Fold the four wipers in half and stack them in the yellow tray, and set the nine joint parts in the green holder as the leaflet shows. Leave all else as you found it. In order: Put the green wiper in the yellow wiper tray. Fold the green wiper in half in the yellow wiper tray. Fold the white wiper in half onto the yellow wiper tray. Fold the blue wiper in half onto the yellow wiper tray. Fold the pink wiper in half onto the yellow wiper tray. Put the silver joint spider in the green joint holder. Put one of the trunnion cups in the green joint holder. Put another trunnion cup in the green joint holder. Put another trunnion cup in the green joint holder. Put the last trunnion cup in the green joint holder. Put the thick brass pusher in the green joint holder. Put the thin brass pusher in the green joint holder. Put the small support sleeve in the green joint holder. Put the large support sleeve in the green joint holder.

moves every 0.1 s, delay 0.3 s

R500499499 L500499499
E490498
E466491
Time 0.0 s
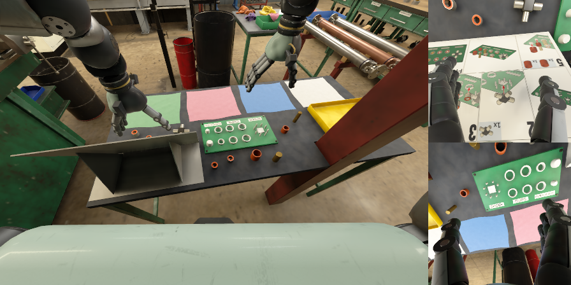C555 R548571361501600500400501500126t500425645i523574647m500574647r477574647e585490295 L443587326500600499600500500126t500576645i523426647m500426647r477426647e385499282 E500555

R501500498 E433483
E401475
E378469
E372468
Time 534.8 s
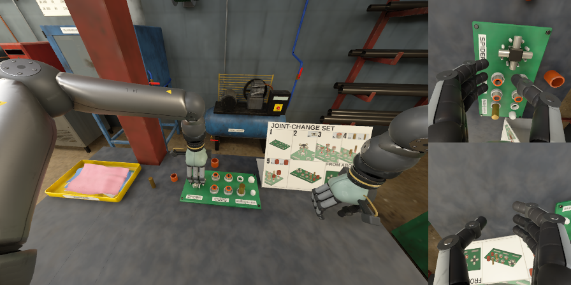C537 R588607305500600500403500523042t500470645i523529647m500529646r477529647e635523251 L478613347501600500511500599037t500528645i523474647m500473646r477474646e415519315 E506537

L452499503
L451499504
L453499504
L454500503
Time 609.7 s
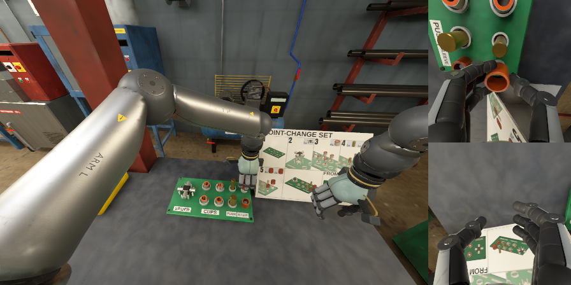C537 R588607305500600500403500523042t500470645i523529647m500529646r477529647e635523251 L531625346501600497511503599033t500522644i523487644m500472647r477484645e468523315 E506537

L499505499
L499505499i500503499m500524492
L499504499
L499503499
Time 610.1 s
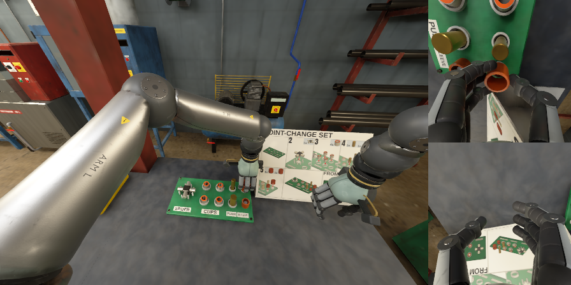C537 R588607305500600500403500523042t500470645i523529647m500529646r477529647e635523251 L531628346501600497511503599033t500522644i523487644m500472647r477484645e469525316 E506537

L498502499
L498501499
L499500499
hold
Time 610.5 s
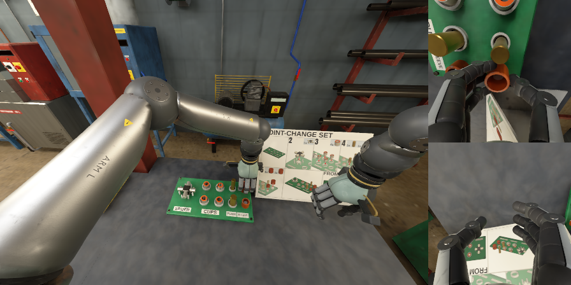C537 R588607305500600500403500523042t500470645i523529647m500529646r477529647e635523251 L532630346501600497511503599033t500522644i523487644m500472647r477485645e469526316 E506537

L499499499
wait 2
L499499499t500490498i500502500m500512497r500504499
Lt500501500i500501500m500501500r500501500
Li500499500m500499500r500499500
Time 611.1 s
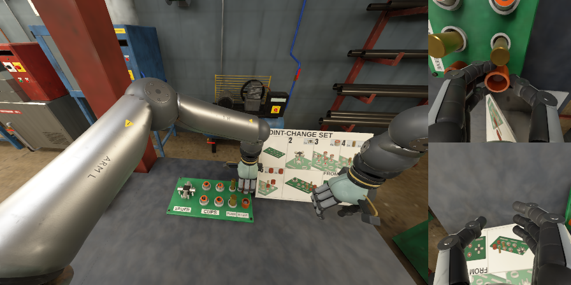C537 R588607305500600500403500523042t500470645i523529647m500529646r477529647e635523251 L531630346501600497511503599033t500522644i523487644m500472647r477485645e469527316 E506537

hold
Lt500500499i500498500m500499500r500499500
Li500498500m500499500r500499500
Lt500504500i500494500m500495500r500494500
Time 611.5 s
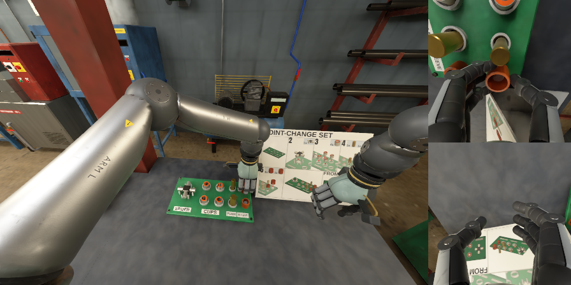C537 R588607305500600500403500523042t500470645i523529647m500529646r477529647e635523251 L531631346501600497511503599037t500525645i523486644m500471647r477484645e469527316 E506537

Lt500509500i500483501m500492499r500485500
Lt500512500i500481501m500492499r500482500
Lt500508501i500486502m500496500r500488501
Lt500504500m500499500
Lm500502500
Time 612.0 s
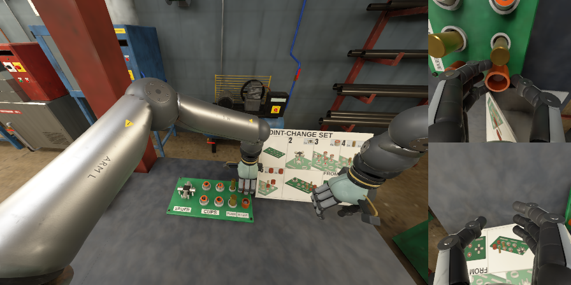C537 R588607305500600500403500523042t500470645i523529647m500529646r477529647e635523251 L532630346501600497511503599047t500529645i523476645m500465647r477474646e469527316 E506537

hold
Lm500503500
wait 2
L499497499
L499494499
L499490499
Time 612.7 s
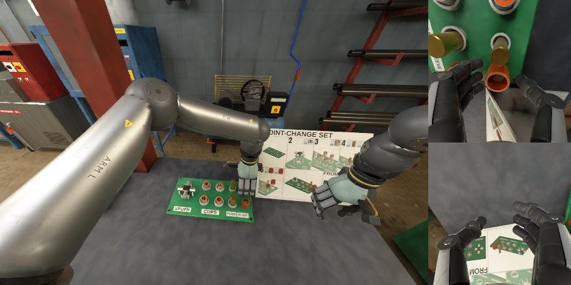C537 R588607305500600500403500523042t500470645i523529647m500529646r477529647e635523251 L531630346501600497511503599052t500535645i523466647m500465647r477466646e469527316 E506537

L499487499
L498483499
L498480498
L499476497
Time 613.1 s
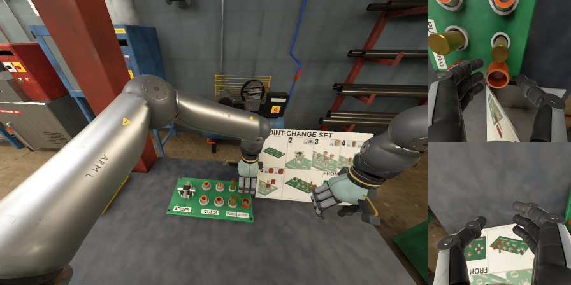C537 R588607305500600500403500523042t500470645i523529647m500529646r477529647e635523251 L532628346501600497511503599052t500535645i523466647m500466647r477466646e469525316 E506537

L499474495
L498473495
L498476495
L499486497
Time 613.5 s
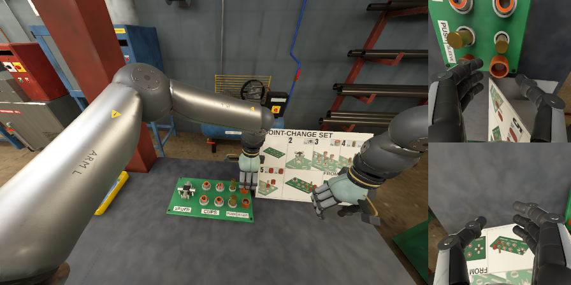C537 R588607305500600500403500523042t500470645i523529647m500529646r477529647e635523251 L531619346501600497511503599052t500535645i523466647m500466647r477466646e467521314 E506537

hold
hold
hold
L493495491t500502500i500498500m500499500r500499500e495493498
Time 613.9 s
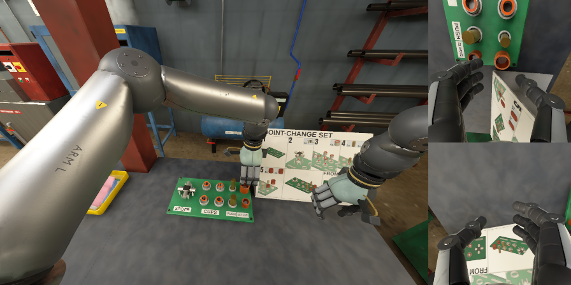C537 R588606305500600500403500523042t500470645i523529647m500529646r477529647e635523251 L531611344501600497511503599052t500535645i523466647m500466647r477466646e466515312 E506537

L486491482501500500500t500506500i500495500m500495500r500495500
L478488474502500500500t500509500i500491500m500492500r500492500
L472487470502500500500t500511500i500489500m500489500r500489500
L468490472502500501500t500512500i500488500m500488500r500488500
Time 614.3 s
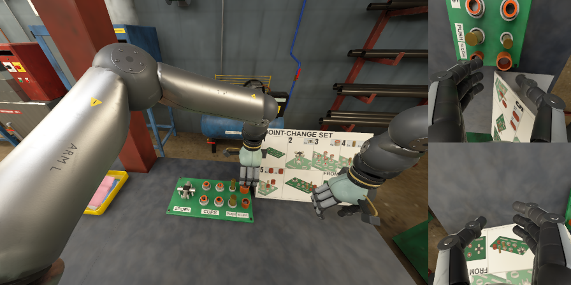C537 R588607305500600500403500523042t500470645i523529647m500529646r477529647e634523250 L529610342501600497511503599053t500536645i523465647m500465647r477465646e465514311 E506537

L465495476t500512500i500489500m500488500r500488500
L462497479t500509500
L459498481e461493496
L456499482e460494494
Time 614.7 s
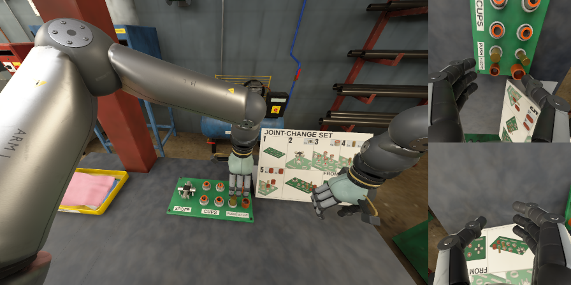C537 R588607305500600500403500523042t500470645i523529647m500529646r477529647e635523251 L516606329500600501511499599080t500549645i523451647m500451647r477451647e447506311 E506537

L455498483e459496493
L454498486e458498492
L454499488e458499490
L453500489e457501487
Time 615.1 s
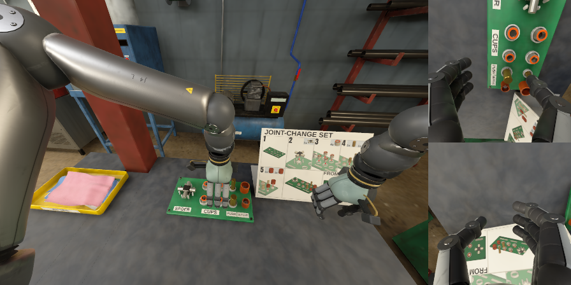C537 R588606305500600500403500523042t500470645i523529647m500529646r477529647e635523251 L497605322500600500511500599089t500554645i523448647m500447647r477447647e429504309 E506537

L454499490
L455499491
L454500492
L454501493e461508480
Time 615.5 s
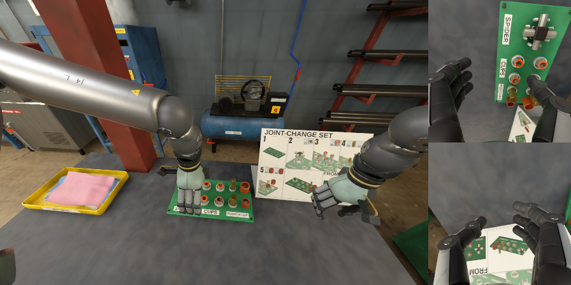C537 R589607305500600500403500523042t500470645i523529647m500529646r477529647e635523251 L478605317501600500511500599089t500554645i523448647m500447647r477447647e410504303 E506537

L454502494e462509477
L454502494e462513476
L455503495500499501500e464516476
L458503496e468516476
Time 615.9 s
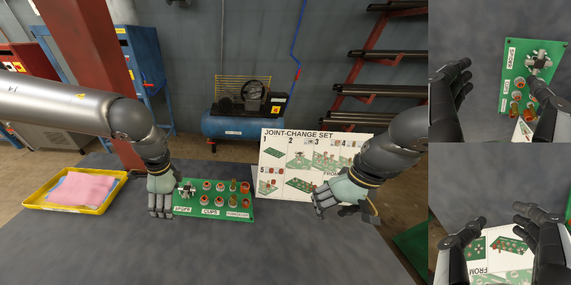C537 R589607305500600500403500523042t500470645i523529647m500529646r477529647e635523251 L458606314501600500511500599089t500554645i523448647m500447647r477447647e391508293 E506537

L462503497
L470502499
L479501499
L489500499
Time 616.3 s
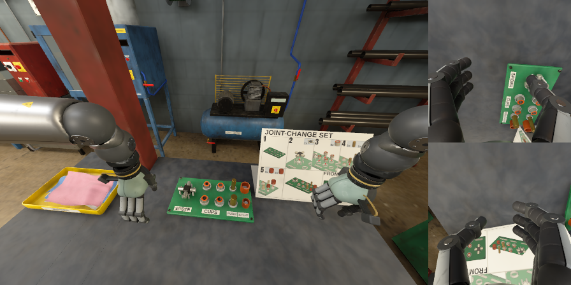C537 R589607305500600500403500523042t500470645i523529647m500529646r477529647e635523251 L442607313501600500510500599089t500554645i523448647m500447647r477447647e379514285 E506537

hold
L500499499
hold
hold
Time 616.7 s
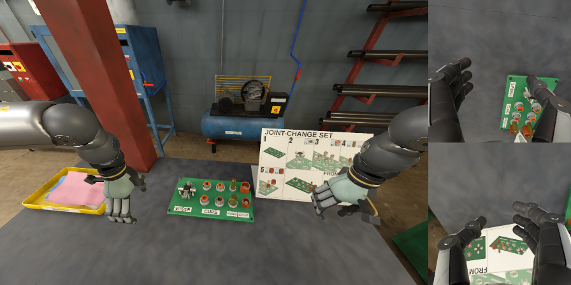C537 R589606306500600500403500523042t500470645i523529647m500529646r477529647e635523251 L435608313501600500510500599089t500554645i523448647m500447647r477447647e372519279 E506537

hold
hold
hold
hold
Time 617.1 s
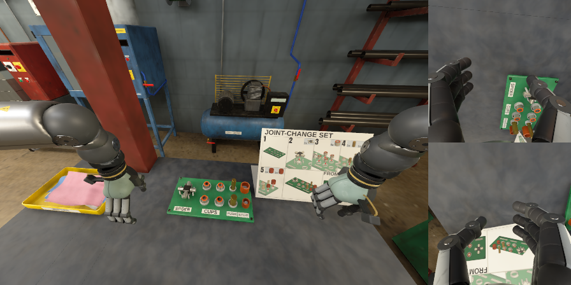C537 R589606306500600500403500523042t500470645i523529647m500529646r477529647e635523251 L435608313500600500510500599089t500554645i523448647m500447647r477447647e372519279 E506537

hold
hold
hold
hold
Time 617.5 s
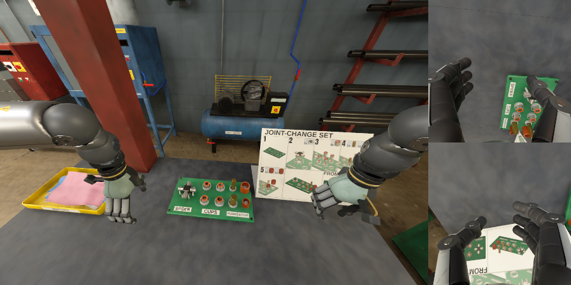C537 R589606305500600500403500523042t500470645i523529647m500529646r477529647e635523251 L435608313500600500510500599089t500554645i523448647m500447647r477447647e372519279 E506537

hold
